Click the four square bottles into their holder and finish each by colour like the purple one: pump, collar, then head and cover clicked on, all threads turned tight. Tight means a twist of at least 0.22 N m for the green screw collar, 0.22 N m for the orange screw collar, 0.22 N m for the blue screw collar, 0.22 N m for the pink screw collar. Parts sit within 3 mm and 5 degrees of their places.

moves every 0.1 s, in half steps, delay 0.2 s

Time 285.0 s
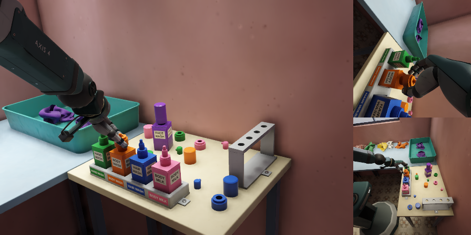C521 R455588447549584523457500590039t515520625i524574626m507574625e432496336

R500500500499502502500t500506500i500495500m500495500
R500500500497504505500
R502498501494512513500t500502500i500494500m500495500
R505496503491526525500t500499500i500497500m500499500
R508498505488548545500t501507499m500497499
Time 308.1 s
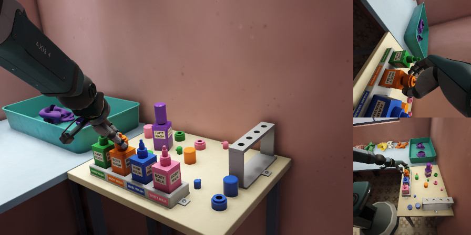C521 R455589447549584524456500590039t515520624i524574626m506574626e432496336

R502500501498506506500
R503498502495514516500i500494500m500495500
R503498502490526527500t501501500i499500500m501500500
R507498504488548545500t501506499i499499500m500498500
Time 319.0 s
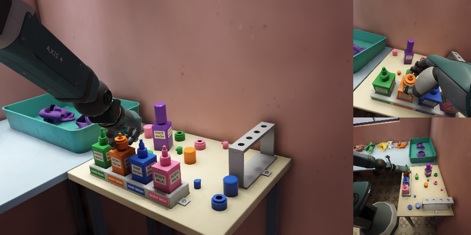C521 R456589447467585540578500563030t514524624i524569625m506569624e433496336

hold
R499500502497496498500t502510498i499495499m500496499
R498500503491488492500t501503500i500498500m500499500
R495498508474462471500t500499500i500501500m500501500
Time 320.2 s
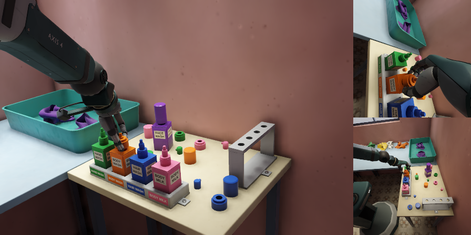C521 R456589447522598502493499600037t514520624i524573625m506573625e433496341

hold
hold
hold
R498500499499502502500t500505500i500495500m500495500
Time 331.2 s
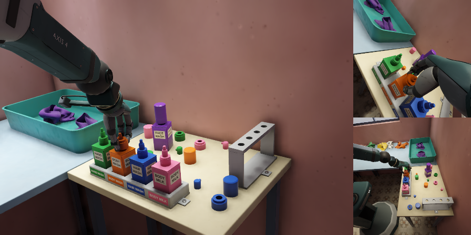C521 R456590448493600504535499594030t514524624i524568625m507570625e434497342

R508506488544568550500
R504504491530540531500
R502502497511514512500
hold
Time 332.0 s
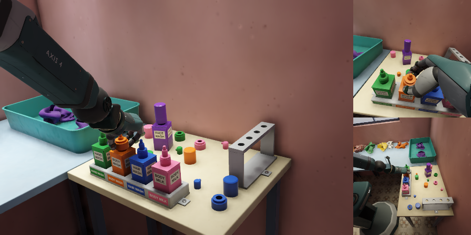C521 R456590447466584543579500561030t514524624i524568625m507570625e433496336

R493496510460440455500t499497500i500503500m501503500
R493496510461426446500i500503500m500503500
R490496508472418444500t499498500
R488498504482416443500t500499500i500502500
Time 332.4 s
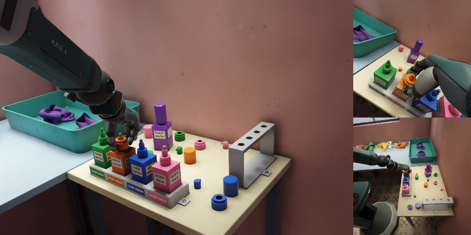C521 R456590447480597514555499584035t515521624i524571625m507572625e434496339

R487500501490416441500i500502500
R489502498500418438500
R490502493509426439500t501500500
R492502495508454462500
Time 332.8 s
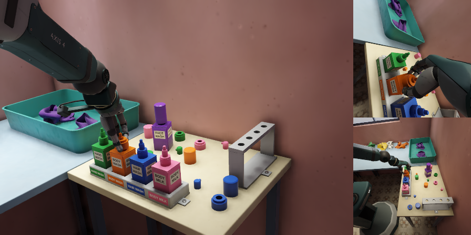C521 R456590448515599500502499600038t514520624i524573625m507573625e434497342

R497502498501484487500
hold
hold
Rt500505500i500495500m500496501
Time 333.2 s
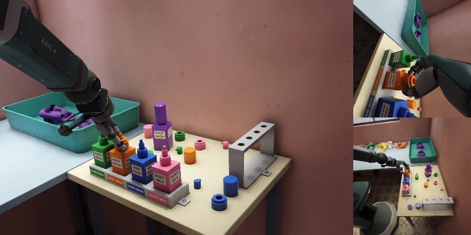C521 R455590447541590514467500594038t515520624i524574625m507573625e432496339

R500500500501502503500
R500500500500504504500i500495500m500495500
R502498501498506506500t500499500i500499500m500499500
R503498502497514512500t500504499i499498499m500498499
R503498502495526523500t501509498i499496499m500496498
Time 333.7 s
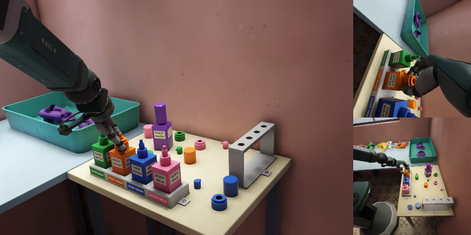C521 R455590447540591513468500595032t515523624i524570626m507570626e432496339

R507498504496548540500i499497499
R509498504496564550500
R506498502497546534500
R503500499i500497500
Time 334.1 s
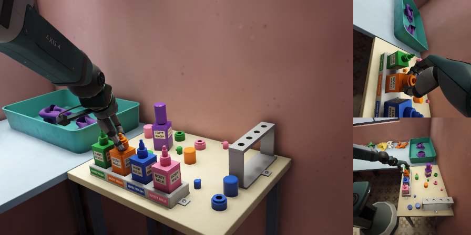C521 R455590448524597503490499599031t515523624i524569625m507570625e433497341

hold
R501500498500500500500
hold
R500500500
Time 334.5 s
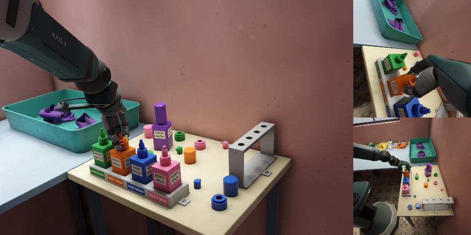C521 R456590448510600499510500600031t515523624i524569626m507570625e434497342

Rt502511498i499495499m499495499
Rt503524493i498488497m499488497
R500500500500502500500t505538485i498481494m499482493
R501500498501508506500t505541482i498480493m499480492
R503500499501518513500t505541482i497479493m499479492
R504500500503530521500i497479492
R506500499507540526500
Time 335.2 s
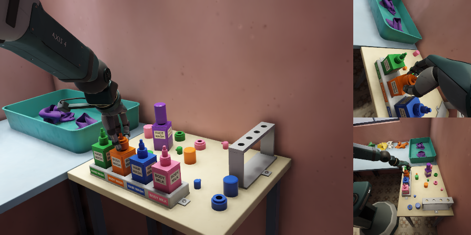C521 R456590448508600499512500599028t515525624i524567625m506569625e434497342

R505500496511544531500t506541481
R502502497512544529500
R501502498511534524500
R501502498509522515500
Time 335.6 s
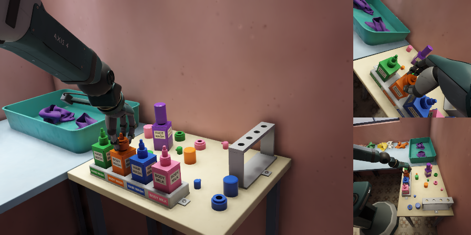C521 R456590447490599505539500592027t514525624i525567625m505569625e434497341

R500500500505512508500
hold
R497502501
hold
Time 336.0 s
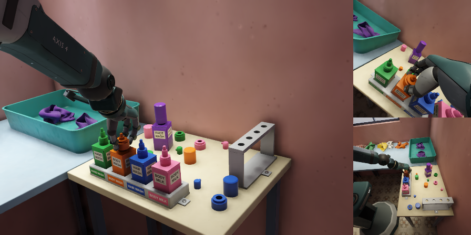C521 R456589447479597514555500584027t512526624i525566625m505569625e434496340

R498502499502504504500
R499502497509518513500
R500504496516530523500t510541481
R500504496523536527500
R502504497524534525500
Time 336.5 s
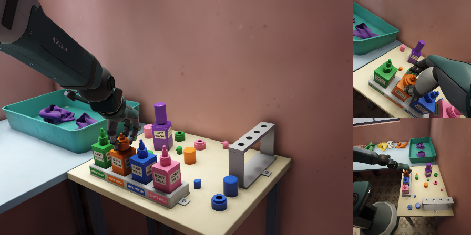C521 R456589447477596517559500580027t512526624i525566625m506569625e434496339

R502504497515522517500
hold
Rt513541481m499477491
R500504500501502503500
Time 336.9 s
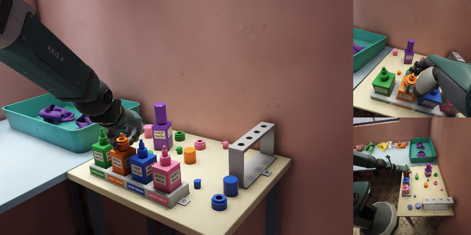C521 R456589447468587537575500566026t510526623i526565625m506570625e433496336

hold
R501504498501504503500t514541481i495480492
R499506497506508506500
R499506497512512510500
R499506497516516513500
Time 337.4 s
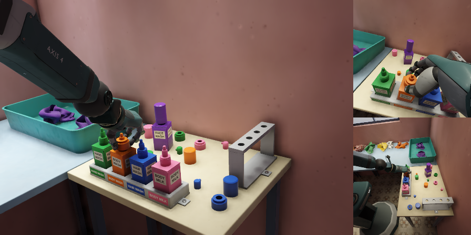C521 R456589447468587538576500565026t511526624i526565625m504570625e433496336

R502506497513514513500t515541481m501477492
R502506497508510510500
hold
hold
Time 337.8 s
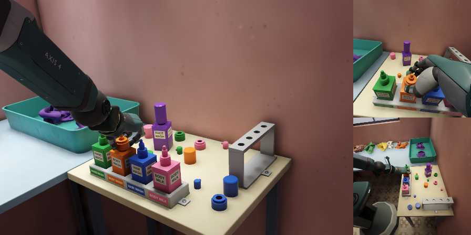C521 R456589447466581548581499559027t511526624i525565625m505570625e433496335

R502502501492494495500t515538482m499479492
R501500503482484488500t515532487i495484494m500482494
R501500503479482484500t514525492i496487496m500486497
R501500503481482485500t511518495i496491497m500489498
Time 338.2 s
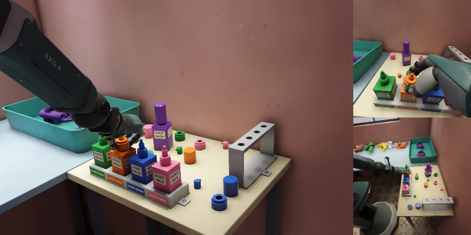C521 R456590447465580549581500558027t512526624i526566625m506571625e433496336

R499500502488488492500t507515497i498492498m500491499
R500500500t505513497i498494498m500493498
Rt503511498i499495499m500494499
Rt503510498
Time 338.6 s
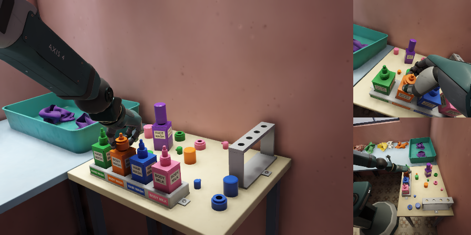C521 R456590447470590532572500570028t517525624i524567625m506570625e433496337

Rt502508498i499497499m500496499
Rt501503500i500499500m500498500
Rt500499500i500501500m500501500
R498502499500500500500t501497500i500503500m500503500
Rt501496500i500505500m500505500
R500500500t500488499i500513499m500513499
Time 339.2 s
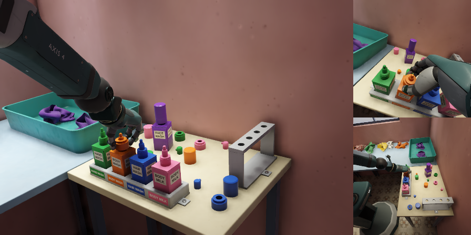C521 R456590447470590532572500569031t516523625i524568626m507570626e433496337

Rt499490500i500511500m500509500
Rt498494500m500505500
Ri500502500
hold
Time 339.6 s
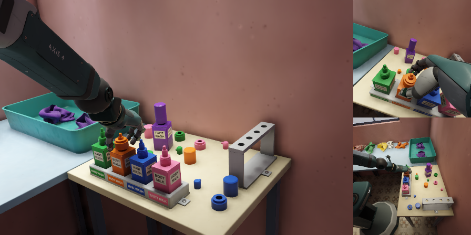C521 R456590447470590531572500569052t516514624i524580625m507581625e433496337

R500494500
R502470501
R503440502
R508420505498498499500
R514416511498498496500
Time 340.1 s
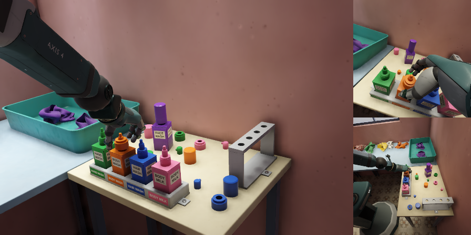C521 R456587447470590531572500569055t515512625i524582625m507582625e433496336

R530432527495494492500
R548458540493492486500
R562502552492490483500
R568538556490488482500
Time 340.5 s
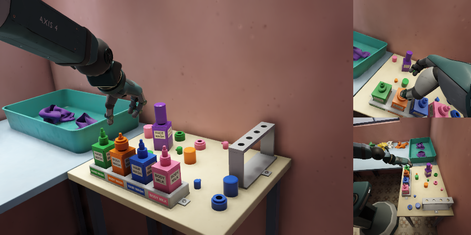C521 R460570450472592529571499571054t515512625i524582625m507582625e432495332

R573556557490486482500
R571560556490486482500
R571562556490484482500
R570562557490484482500
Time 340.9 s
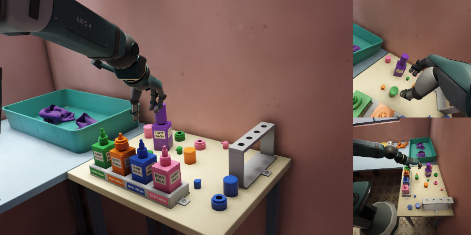C521 R472574460481596521564496577054t515512625i524582625m507582625e439499349

R573562557492484483500
R571562556492484483500
R570562554492484483500
R568562553491484485500
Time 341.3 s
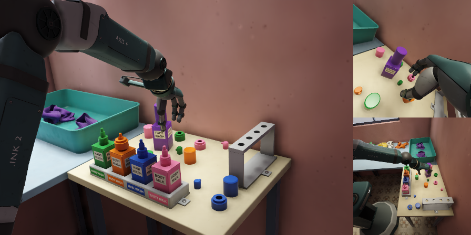C521 R490589474493599510553495585054t515512625i524582625m507582625e448508366

R559558545493484486500
R547552538493486488500
R531538525495492492500
R517524511
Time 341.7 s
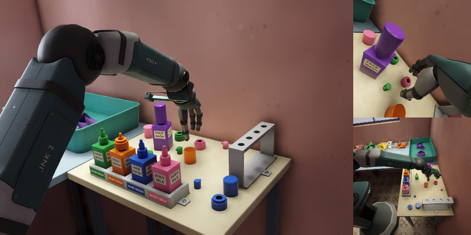C521 R504603485503600502541497591054t515512625i524582625m507582625e457522381

R505510503501498498500
R502504501
R500502500
hold
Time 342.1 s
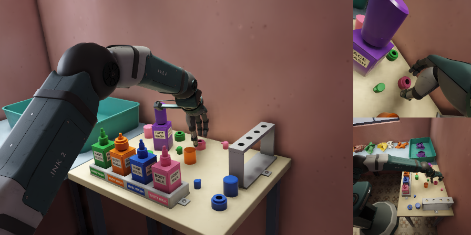C521 R509608488507600500538498593054t515512625i524582625m507582625e460529385

hold
hold
R500512500t500505500i500495500m500495500
R500522500
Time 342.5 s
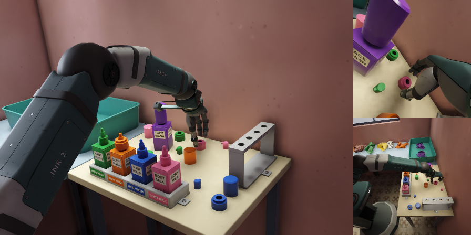C521 R509609488507600500537497593054t515512625i524582625m507582625e460529385

R500526500t500505500i500495500m500495500
R500520500t500504500i500495500m500495500
R500512500t500504500i500495500m500495500
Rt500504500i500495500m500495500
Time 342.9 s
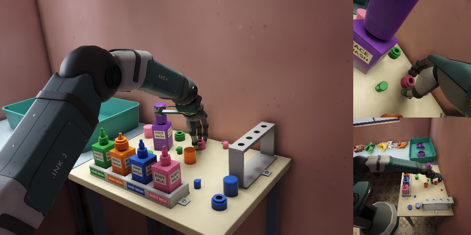C521 R509613488507600500537497593044t515517625i524576625m507576625e461530386

Rt500505500i500495500m500495500
Rt500505500i500495500m500495500
Rt500505500i500495500m500495500
Rt500500499i500495500m500500499
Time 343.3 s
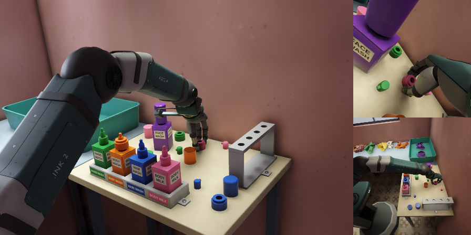C521 R509614489507600500537497593033t515522625i524570625m507570625e461531386

Rt500504499i499499500m500498499
Rt500509498i499499499m500497499
Rt501513498i499498499m500495499
R499496497t501509498m500496499
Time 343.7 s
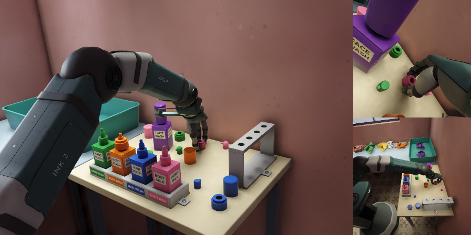C521 R509614489507600500537497593032t515522625i524567626m507569625e461531386

R497470493
R495442485m500495498
R487428465500502500500t500508499
R481428445
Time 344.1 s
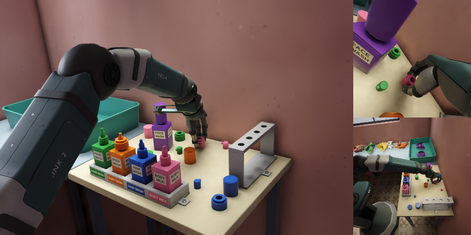C521 R509610488507600500537497593030t516523624i524568625m507569626e460529385

R473434428500502500500
R469442418t500510498i500496499m499495499
R468448413499502502500t500511498i499495499m499494499
R469452408
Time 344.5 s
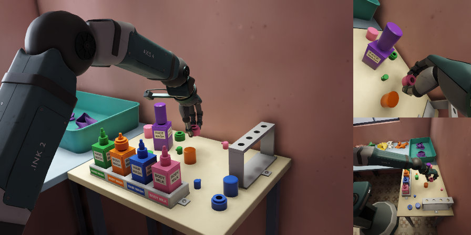C521 R504595475507600501539496592030t516523625i524568625m507569625e455516374

R467452407497504501500m500494498
R467450407
R467450407496504502500
R467452407
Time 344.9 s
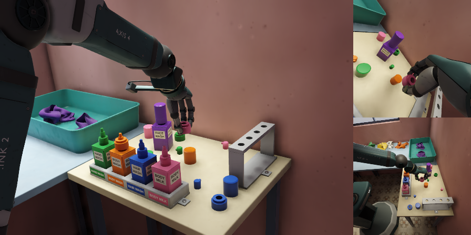C521 R496584455507600501540496591030t515523625i523568625m506569626e447503356

R466458409499504502500
R469466411499504502500
R473492423497504501500
R480516439
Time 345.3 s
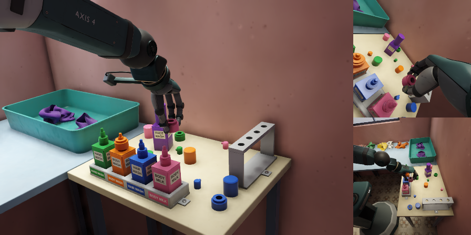C521 R490575438506600501543497590030t515523625i523568625m506569625e436496336

R490524465497502501500
R497520486
R501512498
R500506500
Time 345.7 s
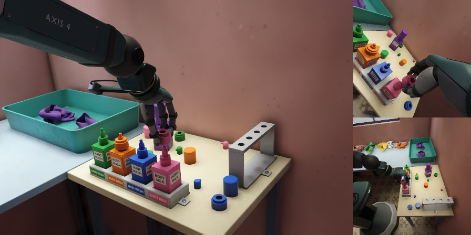C521 R485577424506600500544498590030t515523625i523568625m506569625e430495325

hold
hold
hold
hold
hold
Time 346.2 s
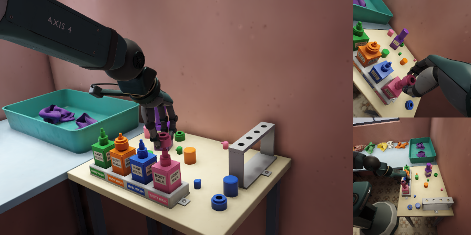C521 R485578424506600499544498590030t515523625i523568625m506569625e431495326

R499502502501498498500
R501506503502498497500
R499518502
R500530500
R500532500
R500530500
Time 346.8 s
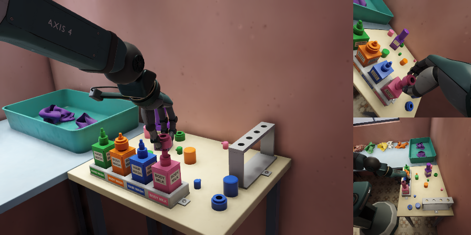C521 R485580424507600500543497590030t515523625i523568625m506569625e431495326

R500524500
R500518500
R500510500
hold
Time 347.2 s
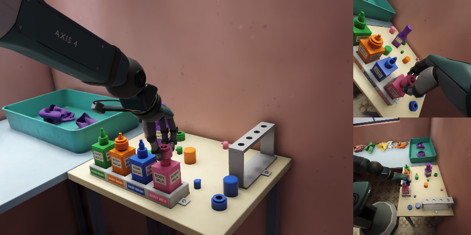C521 R485586425507600500543497590030t515523625i523568625m506569625e432495329

Rt499511497i500496499
R500502500
hold
R502502501500508507500
R503502499502520516500
R506502499508534524500
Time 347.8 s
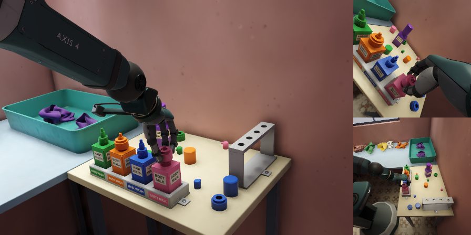C521 R485588425507600500544497590030t515523624i524567625m506569625e433495329

R505502496518548528500t501510499m500495499
R506502494527558532500
R505502492536562533500t503510498
R504504491540558530500
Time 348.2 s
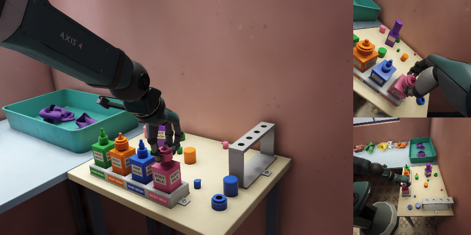C521 R485588425492599508564499577030t513523624i524567625m506569625e433495329

R502506489539548525500
R501506491531534518500
R502504494522522510500
R499502497513510506500
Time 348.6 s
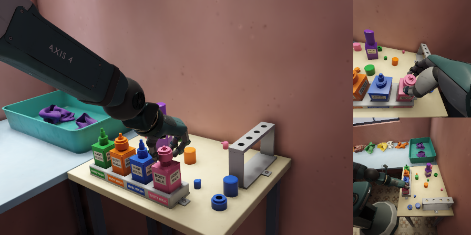C521 R486588424481591537588500547030t513523624i524567625m506569625e430495325

R498502499503504502500
hold
R500500500
Rt502507499i499497499m500496499
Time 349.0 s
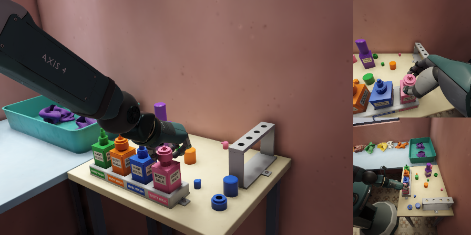C521 R486588424481584551594500535030t514523624i524568625m506569625e430495324

R499500502496498500500t501503500i500499500m500499500
R498500503489488495500t500499500i500501500m500501500
R497498508465462480500t500497500i500503500m500503500
R497496512445432464500t499497500i500503500m500503500
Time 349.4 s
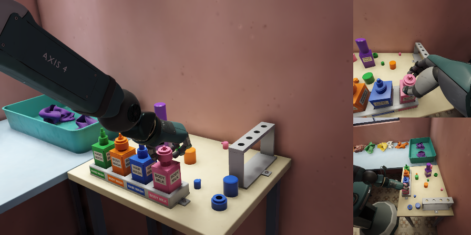C521 R486588424481584550593500535031t515523624i524568625m506569625e430495324

R494494513444416454500
R491496511454410449500t500499500i500503500m500502500
R488498507465408444500
R486502503475408436500t501500500
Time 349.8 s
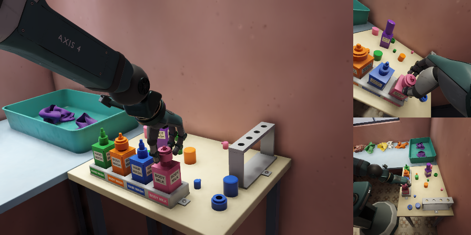C521 R486588424490599512569499573037t514520624i524571625m507573625e432495329

R485502497487410428500
R485504493495422427500i499500500
R491504496499452454500
R497502501499484483500
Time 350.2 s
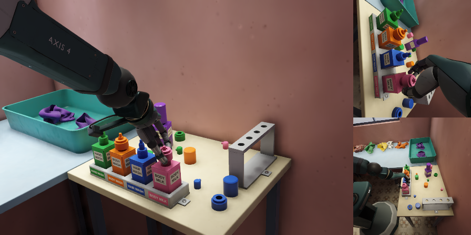C521 R485588424543590502498498600039t515520624i524574625m507574625e431495327

R499500502
hold
hold
hold
